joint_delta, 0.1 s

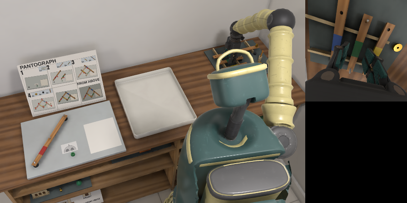R joints 122 15 5 78 -18 -44 82, 879 -349 62, 0 0 -100, -98 -18 0, 48. Torso joints 588. Base. Camera -544 388 1497, 62 -11 -78, -16 -99 1

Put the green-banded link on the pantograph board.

R488499499497502511499500 B500500500
